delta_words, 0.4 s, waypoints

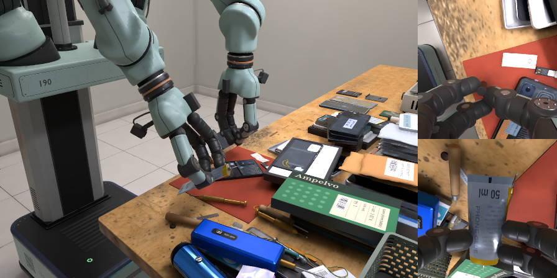R 9 324 556, 52 84 -16, 17 8 98, 29, tips 0 -28 159, 15 25 160, -15 23 161. L 72 347 787, 0 100 0, 61 0 -80, 0, tips 0 6 175, 15 -18 178, -15 -4 175. Camera 399, 0 41 91, 100 -1 0

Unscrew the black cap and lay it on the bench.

R right 17 down 3 near 18 tipaway 6 cw 9 tipleft 9 close 14t500510496i500493498m500489494 L down 21 tipaway 0 open 1t500485493i500520491m500508496
